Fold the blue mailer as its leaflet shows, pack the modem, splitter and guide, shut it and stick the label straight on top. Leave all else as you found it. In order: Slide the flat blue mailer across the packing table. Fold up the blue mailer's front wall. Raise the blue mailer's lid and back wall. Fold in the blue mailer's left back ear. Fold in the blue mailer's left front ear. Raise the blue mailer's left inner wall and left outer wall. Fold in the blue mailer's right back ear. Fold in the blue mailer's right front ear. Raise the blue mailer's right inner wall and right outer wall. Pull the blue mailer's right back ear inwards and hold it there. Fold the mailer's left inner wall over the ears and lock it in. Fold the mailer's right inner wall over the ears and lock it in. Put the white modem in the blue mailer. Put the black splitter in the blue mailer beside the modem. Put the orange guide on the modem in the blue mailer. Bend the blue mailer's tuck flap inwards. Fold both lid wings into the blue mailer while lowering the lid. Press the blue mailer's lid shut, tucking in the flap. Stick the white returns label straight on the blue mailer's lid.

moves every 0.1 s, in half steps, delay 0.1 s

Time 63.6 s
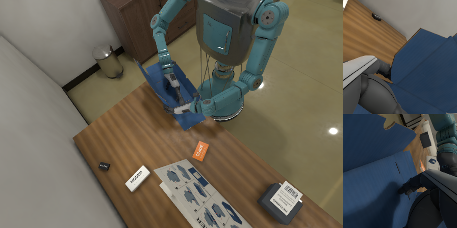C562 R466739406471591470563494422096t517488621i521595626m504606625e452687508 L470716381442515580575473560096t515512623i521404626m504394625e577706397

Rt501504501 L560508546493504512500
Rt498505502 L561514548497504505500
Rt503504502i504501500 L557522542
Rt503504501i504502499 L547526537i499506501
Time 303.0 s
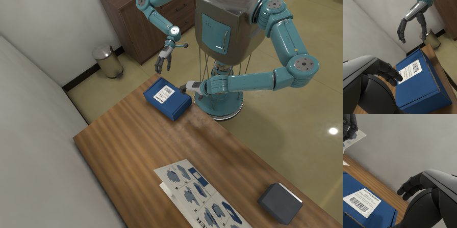C562 R456704428482582446451445432072t515504624i521590625m504590625e434659527 L499696373484598508587518454072t515496624i521410626m504410625e597643355

R456474535507478494500 L528492496
R485490513 L510496497
hold
hold
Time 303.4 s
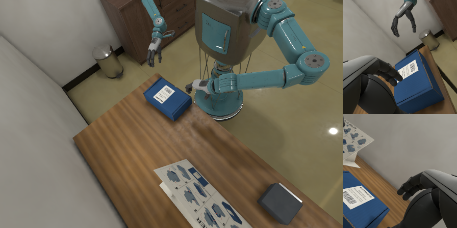C562 R447698436493585448461450423072t515504624i521590625m504590625e436647545 L506694373484598508587518454072t515496624i521410626m504410625e604642356

R500500500
hold
hold
hold
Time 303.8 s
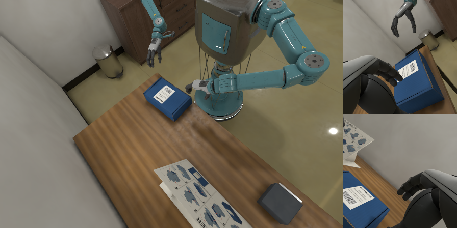C562 R447698435493585448461450423072t515504624i521590625m504590625e436647545 L506694372484598508587518454072t515496624i521410626m504410625e603642356

hold
hold
hold
hold
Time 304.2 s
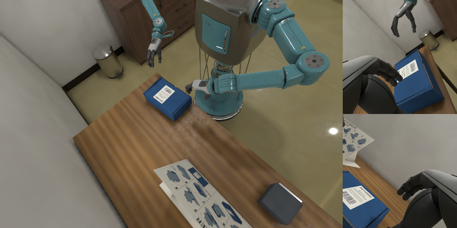C562 R447698435493585448461450423072t515504624i521590625m504590625e436647544 L506694372484598508587518454072t515496624i521410626m504410625e603642356

hold
hold
hold
hold
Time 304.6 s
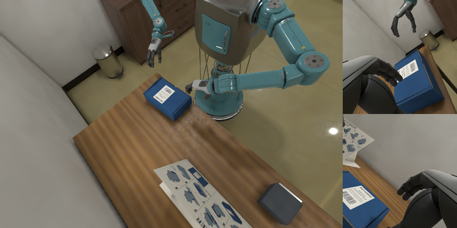C562 R447698435493585448461450423072t515504624i521590625m504590625e436647544 L506694372484598508587518454072t515496624i521410626m504410625e603642356

done
